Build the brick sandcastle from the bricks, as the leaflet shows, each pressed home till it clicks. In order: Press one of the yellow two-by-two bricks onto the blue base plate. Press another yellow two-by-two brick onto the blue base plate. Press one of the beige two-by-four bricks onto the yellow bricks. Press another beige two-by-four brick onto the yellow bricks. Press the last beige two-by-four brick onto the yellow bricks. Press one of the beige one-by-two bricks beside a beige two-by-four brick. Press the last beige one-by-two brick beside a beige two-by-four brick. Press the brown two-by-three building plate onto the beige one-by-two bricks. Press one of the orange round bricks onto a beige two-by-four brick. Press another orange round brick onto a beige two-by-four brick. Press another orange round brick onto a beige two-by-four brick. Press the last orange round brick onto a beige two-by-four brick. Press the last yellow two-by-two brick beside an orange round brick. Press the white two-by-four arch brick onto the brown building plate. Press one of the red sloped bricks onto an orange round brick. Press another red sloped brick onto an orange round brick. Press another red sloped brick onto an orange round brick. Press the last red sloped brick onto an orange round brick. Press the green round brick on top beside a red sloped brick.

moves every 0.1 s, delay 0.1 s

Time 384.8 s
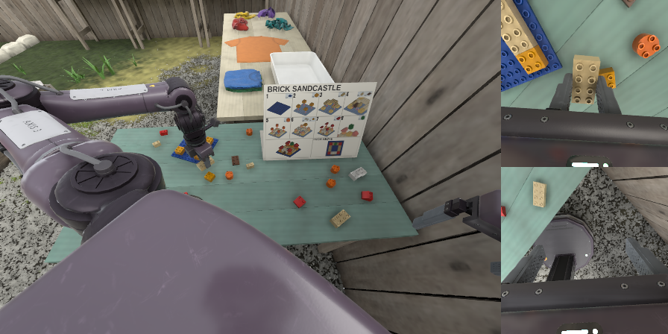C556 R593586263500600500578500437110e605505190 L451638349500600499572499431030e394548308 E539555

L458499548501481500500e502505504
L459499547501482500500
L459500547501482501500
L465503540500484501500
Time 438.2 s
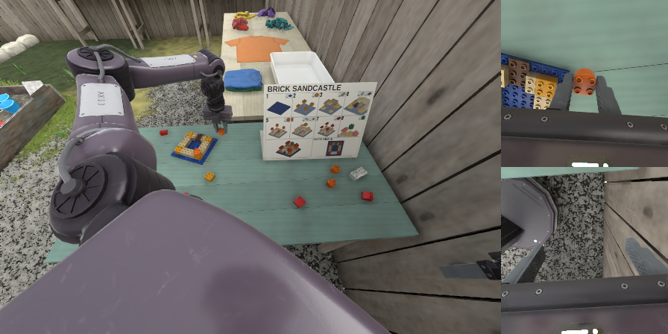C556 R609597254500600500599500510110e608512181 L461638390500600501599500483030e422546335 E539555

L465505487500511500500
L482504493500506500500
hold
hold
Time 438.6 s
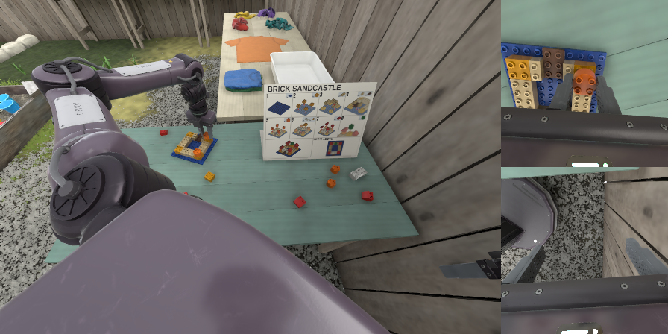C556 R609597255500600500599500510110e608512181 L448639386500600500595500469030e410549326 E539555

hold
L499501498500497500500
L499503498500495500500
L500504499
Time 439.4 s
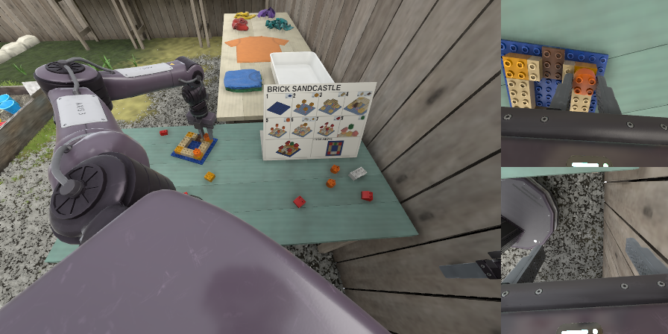C556 R609597255500600500599500510110e608512182 L448641386500600500596500473030e410549327 E539555

L500509499500500500500
L500504499
L500501499
L500500499
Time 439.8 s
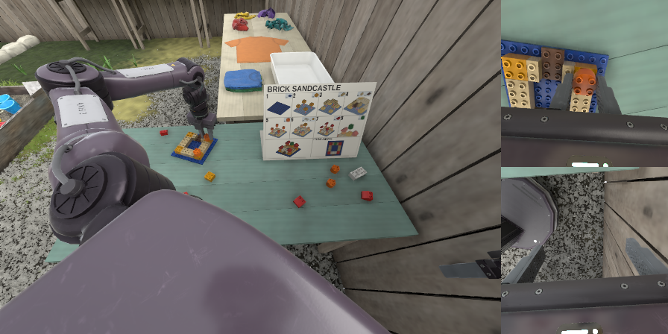C556 R609598255500600500599500510110e608512182 L448642386500600500596500473030e411549328 E539555

hold
hold
hold
L500500499500500500515
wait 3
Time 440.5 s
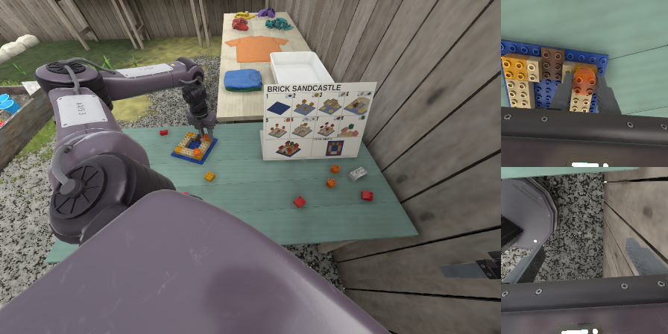C556 R609597255500600500599500510110e608512182 L448642386500600500596500473030e410549327 E539555

hold
hold
L500492498
L500479498
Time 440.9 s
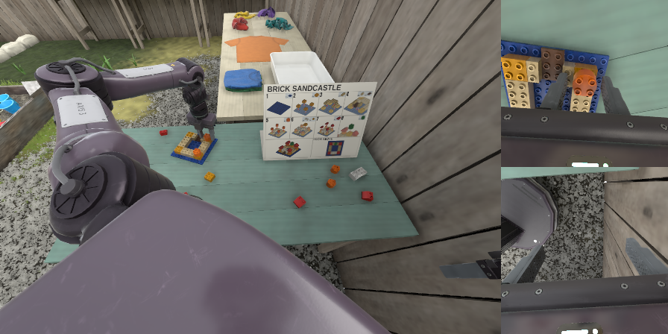C556 R609597255500600500599500510110e608512181 L448642386500600500596500473045e410549327 E539555

L506477494
L516487486
L530495476501500500500
L542497465e504496503
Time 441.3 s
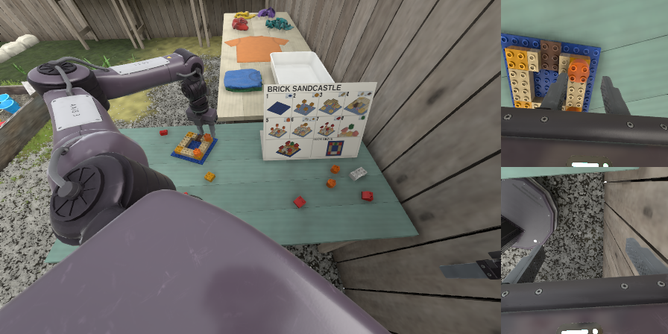C556 R609597255500600500599500510110e608512181 L452635383500600500596500473045e409549326 E539555

L550497460e511491507
L553498460e519490514
L554499462
L555501463
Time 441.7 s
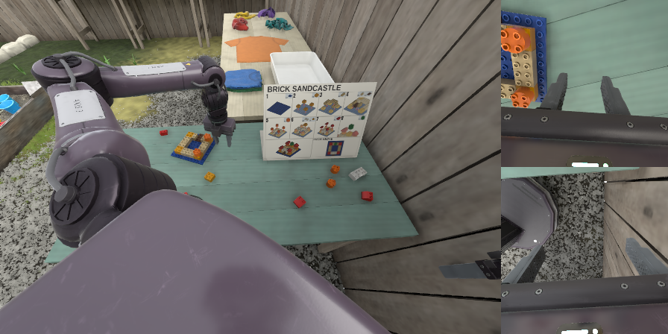C556 R609597255500600500599500510110e608512182 L472634368500600501596501473045e413546329 E539555

L557501466
L558501468499501500500
L558502470
L559503472e557494516
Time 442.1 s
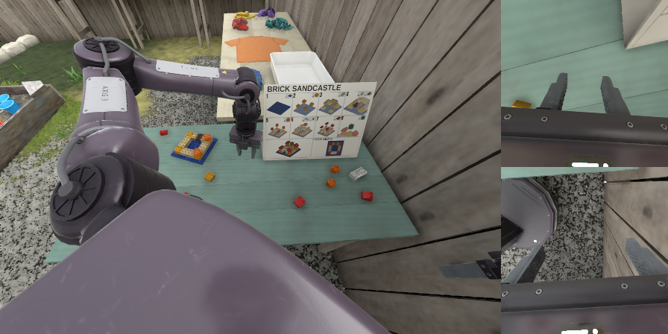C556 R609597255500600500599500510110e608512181 L497635353499600501596501473045e430543338 E539555

L559503474e561494511
L560502476
L561503477
L561504479
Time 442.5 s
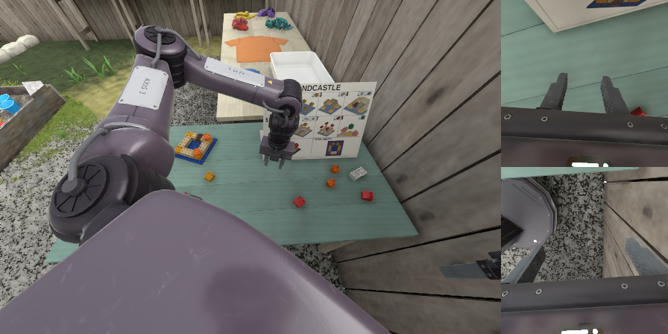C556 R608597254500600500599500510110e607512181 L524637341499600500596501473045e456541343 E539555

L562505482
L562505484500501499500e563500482
L562505486e564496474
L563505489
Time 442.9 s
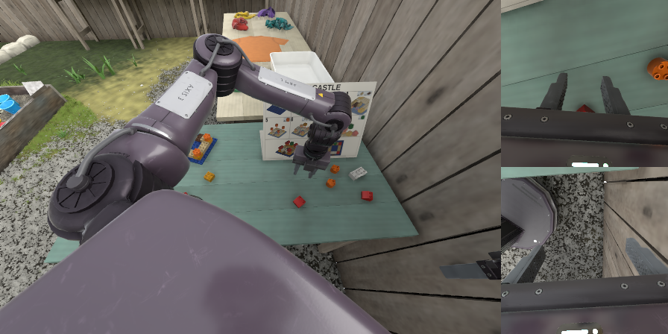C556 R608597254500600500599500510110e607512181 L552639333499600500596501472045e484543339 E539555

L556505491
L542504493
L525502497
L509500499
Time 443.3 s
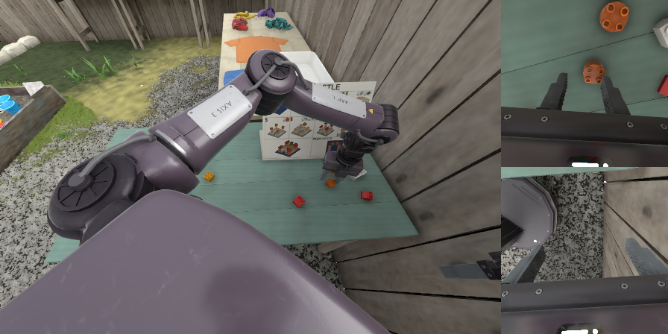C556 R608597254500600500599500510110e607512181 L576641330499600500596501472045e506546325 E539555

hold
hold
hold
hold
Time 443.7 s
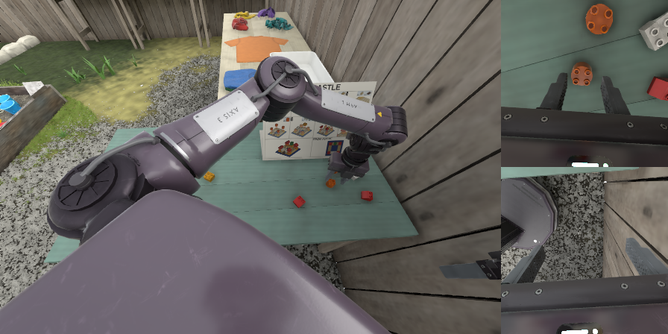C556 R608597255500600500599500510110e607512181 L579642329500600500596500472045e509546323 E539555

hold
L497500500
hold
hold
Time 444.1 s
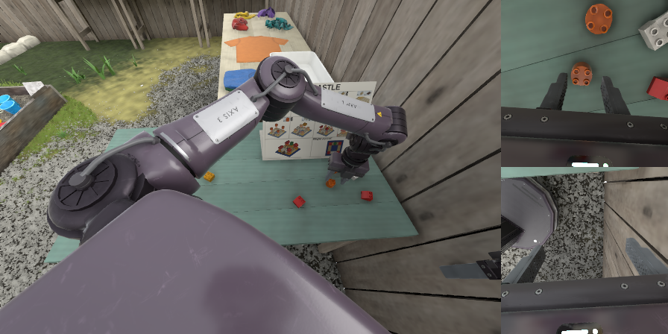C556 R608597254500600500599500510110e607512181 L578642329500600500596500472045e509546324 E539555

hold
L497501500
L496505500
L496512500
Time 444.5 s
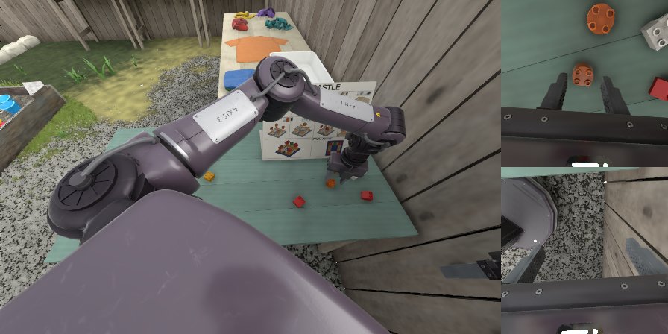C556 R608597254500600500599500510110e607512181 L578643329500600500596500472045e508546324 E539555

L497517500
L498512500
hold
hold
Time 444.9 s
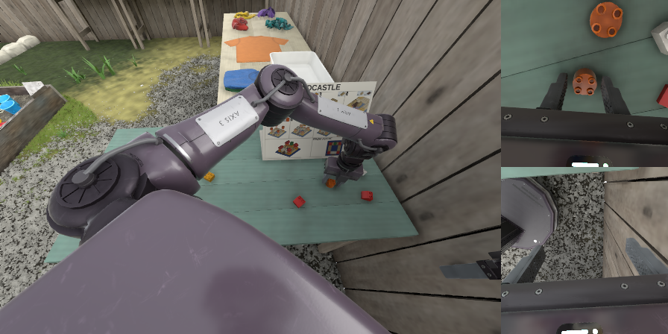C556 R608597254500600500599500510110e607512181 L578648330500600500596500472045e509550324 E539555

hold
L498500500500500500460
L498500500500500500460
L499499499500500500460
L499499499
L498499499500500499469
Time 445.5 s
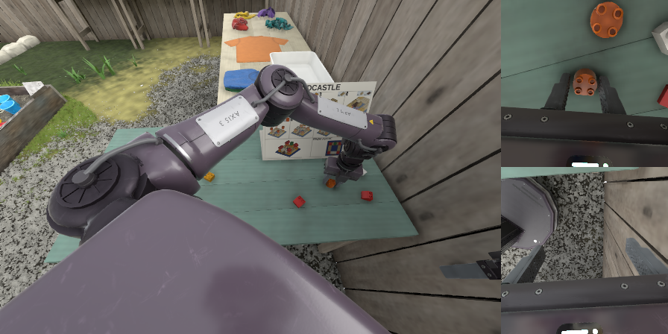C556 R608597254500600500599500510110e607512181 L578648330500600500596500472031e509550324 E539555

hold
L498498500
L499494500
L497489501
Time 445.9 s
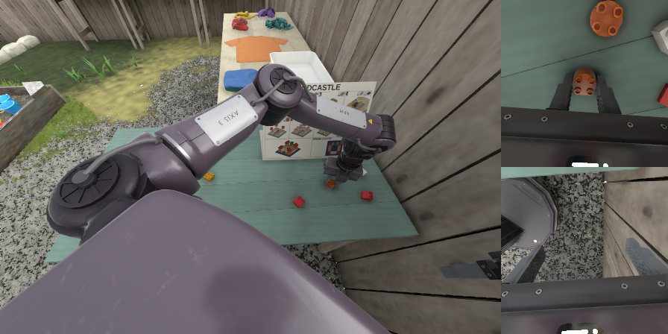C556 R608597254500600500599500510110e607512181 L577648329500600500596500472030e508550324 E539555

L488484505
L477480509
L462475515
L451469521501500498500e451477528
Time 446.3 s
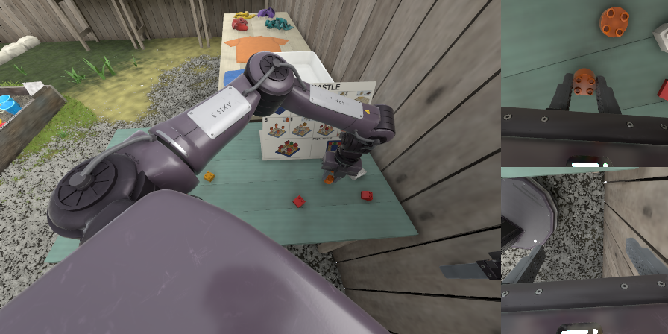C556 R608597255500600500599500510110e607512181 L573642332501600501596500472030e502545329 E539555

L446469525504500494500e436475528
L445472525508501491500
L445475525511501490500
L444478526512500491500
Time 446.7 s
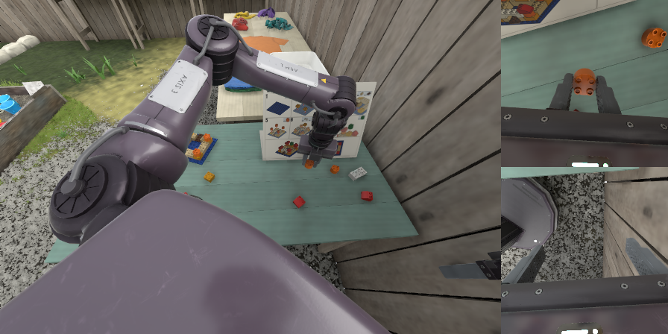C556 R608598254500600500599500510110e607512181 L551629342509599508596493471030e474535340 E539555

L442482527512500493500
L441485528512500495500
L440488528512499498500e435506486
L439490528511499501500e440509481
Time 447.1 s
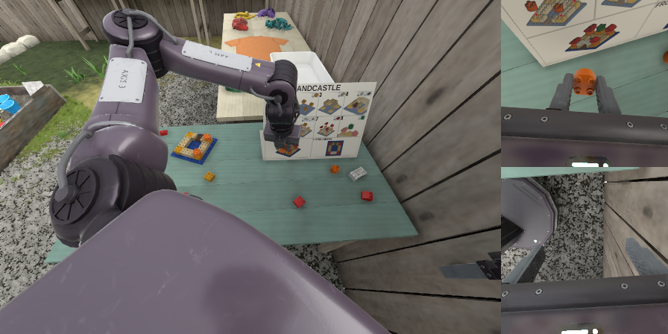C556 R608598254500600500599500510110e607512181 L526621354521594526594488469030e440535340 E539555

L438493527508499503500
L438496527506498505500
L437499527504498507500
L437501526502498509500
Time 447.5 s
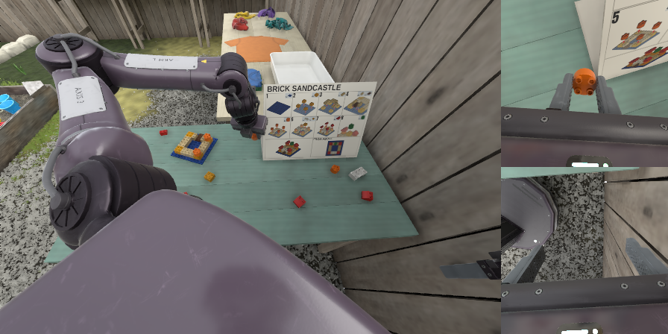C556 R609597255500600500599500510110e608512181 L499617366517591538595495469030e415542330 E539555

L437504524498498509500
L437507523494499508500
L438511522491499507500
L439514521488499506500
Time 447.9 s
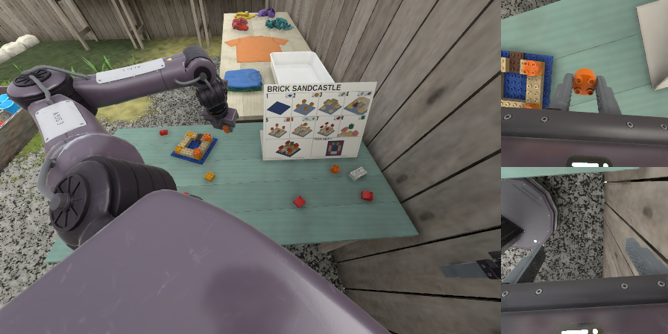C556 R609597255500600500599500510110e608512182 L471619377505593535596506471030e402551319 E539555

L441518520485500505500
L443521520484500503500
L445525519484500501500
L448527517486500499500
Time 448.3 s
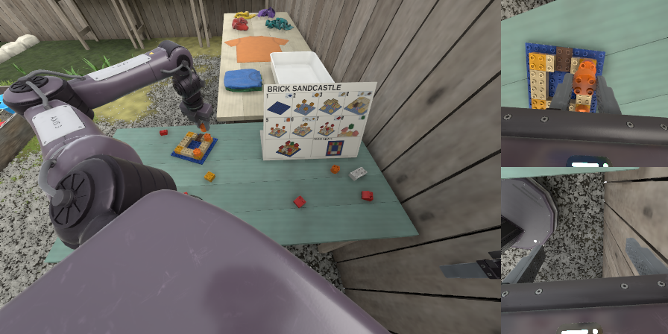C556 R609597255500600500599500510110e608512182 L445628387499599514595505470030e402552319 E539555

L459523514492500499500
L471517511
L485509505
hold
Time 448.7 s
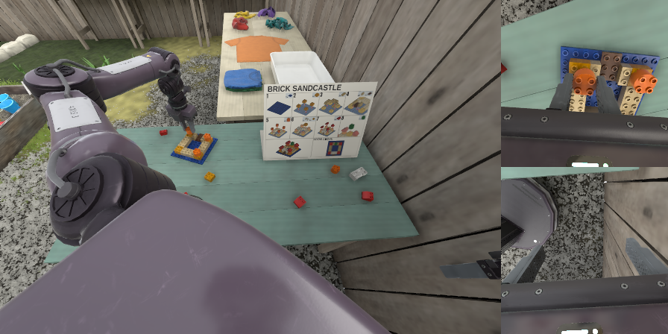C556 R609597254500600500599500510110e608512181 L426638393500600499595500470030e408550324 E539555

hold
hold
hold
hold
L501498499
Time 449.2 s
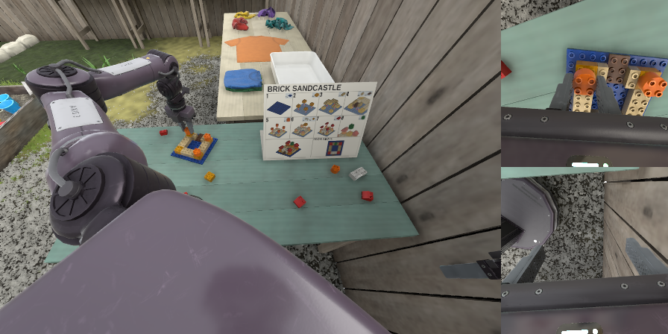C556 R609597255500600500599500510110e608512181 L425639393500600500595500470030e408550324 E539555

L502498498
hold
hold
hold
L500501499
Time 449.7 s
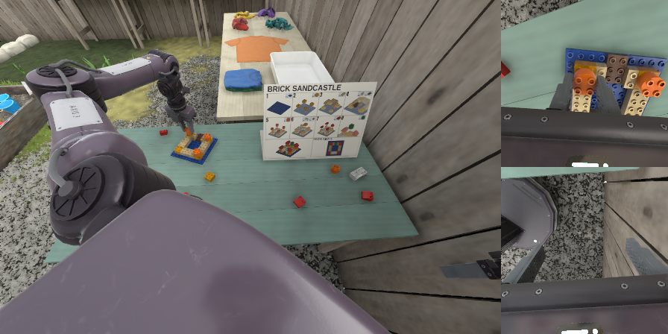C556 R609597255500600500599500510110e608512181 L426639393500600500595500470030e408550325 E539555

L500503499
L500504498
L500504498
L500504499
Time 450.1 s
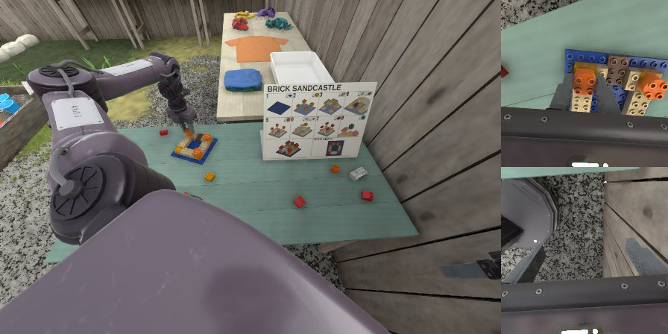C556 R609597255500600500599500510110e608512181 L426641393500600500595500470030e408550325 E539555

L500506499
L500508499
L500508499
L500504499
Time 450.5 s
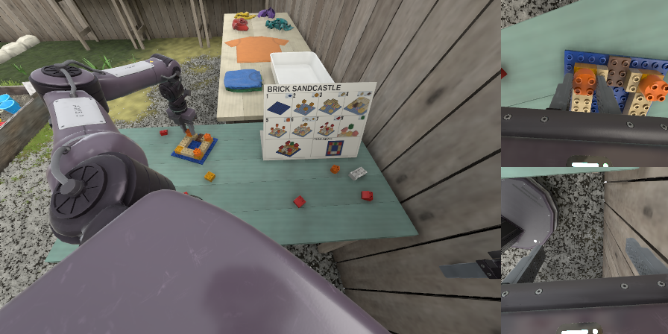C556 R609597255500600500599500510110e608512182 L426642394500600501595500470030e408550326 E539555

L500501499
L500500499
hold
hold
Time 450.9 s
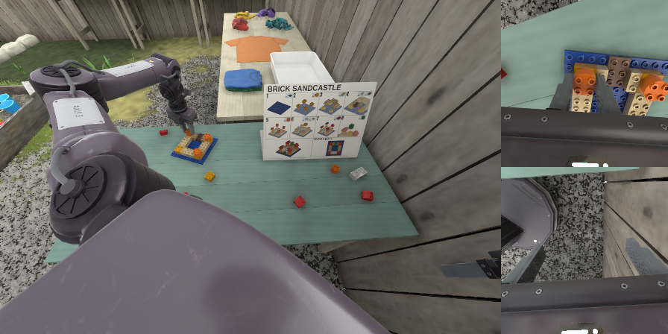C556 R609597255500600500599500510110e608512182 L426642394500600500595500470030e408550325 E539555

hold
L500500498500500500515
hold
hold
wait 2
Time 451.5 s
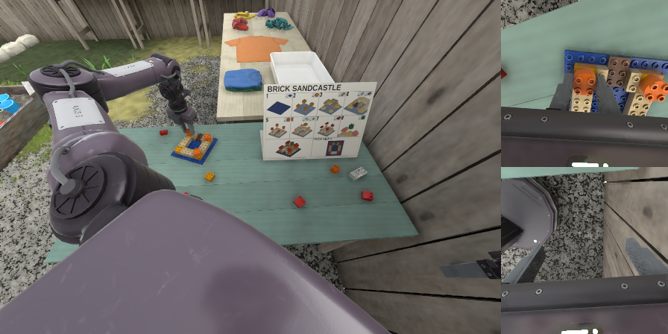C556 R609597255500600500599500510110e608512181 L426642393500600500595500470030e408550325 E539555

hold
R496498494 L500491499
R488494488 L500479499
R478493480 L500472499
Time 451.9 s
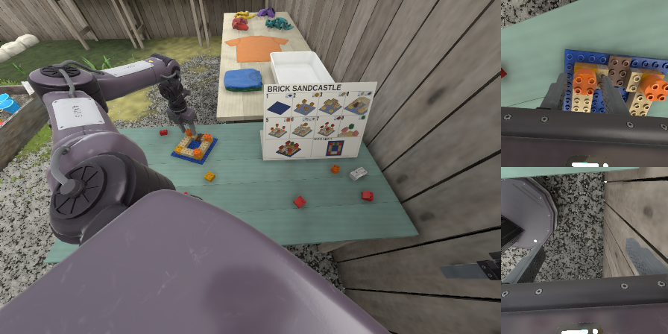C556 R608597254500600500599500510110e608512180 L426641393500600500595500470045e408550325 E539555

R469496471e503519477 L500470499
R468501470 L501478498
R475506476500500500500 L501490499
R484507486
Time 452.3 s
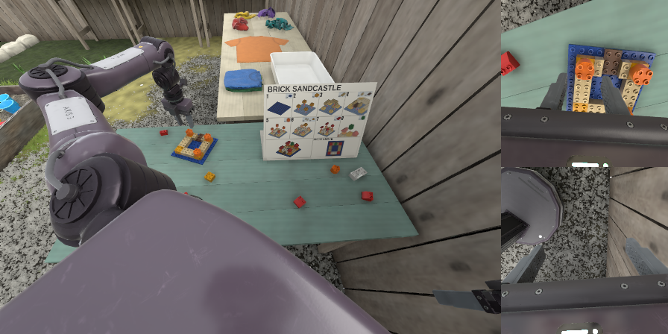C556 R596596244500600501599500510110e608520171 L426630394500600500595500470045e407549324 E539555

R494504494
R499501498
hold
L500498498
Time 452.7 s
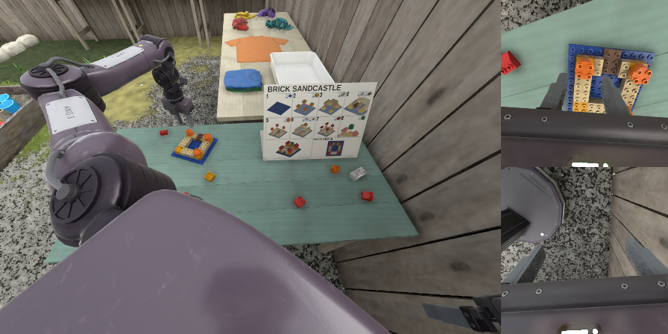C556 R592598240500600500599500510110e609522168 L426630394500600500595500470045e407549324 E539555

hold
hold
R501500498
Re498497500
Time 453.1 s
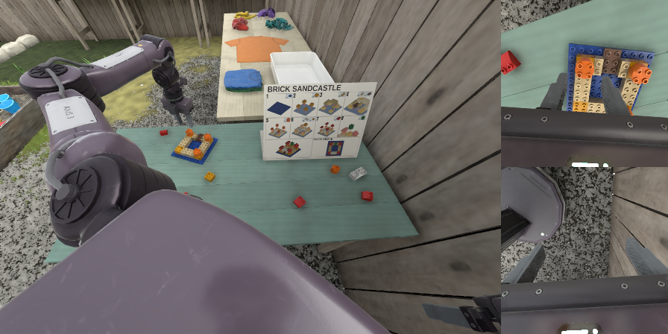C556 R592598240500600500599500510110e609522168 L426630394500600500595500470045e407549324 E539555

hold
hold
hold
R500499498
R500495498e500494501 L500494499e501495501
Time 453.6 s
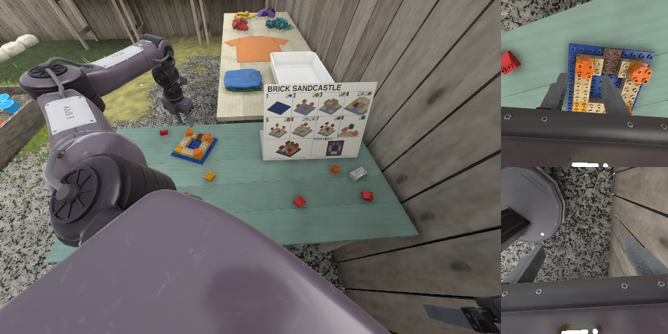C556 R592597240500600500599500510110e608522168 L426629394500600500595500470045e407549324 E539555

R500487499e500486501 L500486499e501486501
R500479499e500480502 L500478498e501480501
R500475498e500478501 L501474498e502476501
R501476498e500477501 L500475498e502475502
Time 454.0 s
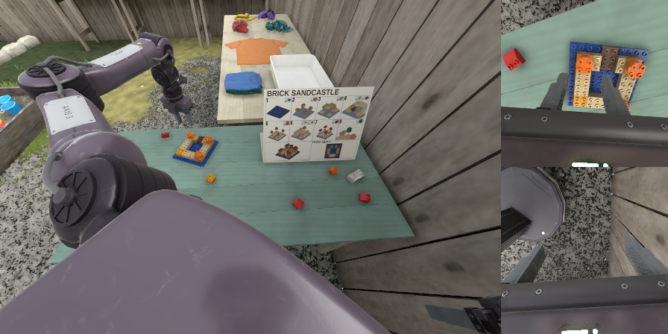C556 R592596240500600500599500510110e608522168 L426628394500600500595500470045e407550324 E539555

R501478499e500477502 L500477499e502477502
R500483499e501479502 L500482499e502481502
R500491499e501485502 L500490499e502487502
R500497498e501493502
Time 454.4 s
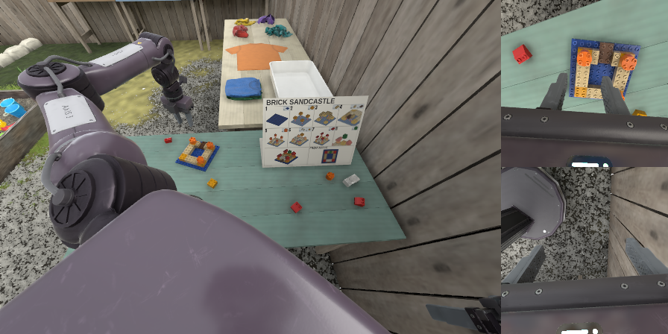C556 R592597240500600500599500510110e608522168 L426629394500600500595500470045e407550324 E539555

hold
L500498498
hold
hold
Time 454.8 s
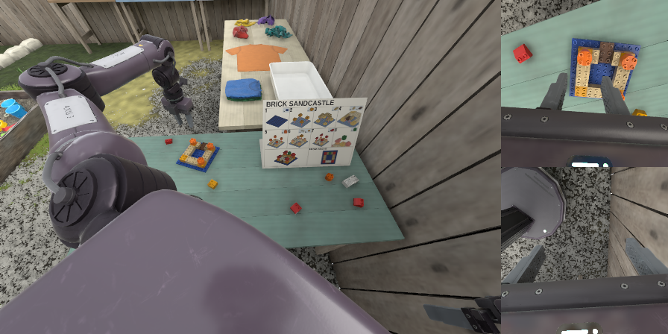C556 R592597240500600500599500510110e608522168 L426630393500600500595500470045e407549324 E539555

B504496495
B512486484
B521474472
B528467465
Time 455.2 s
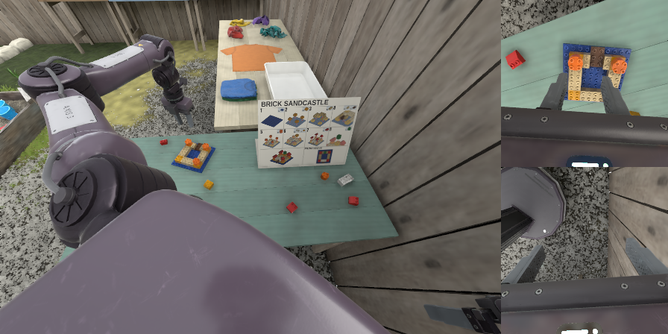C556 R594597240501600500599499510110e610522169 L427630393501600500595499470045e407549323 E539555

B529466464
B523472470
B513484483
hold
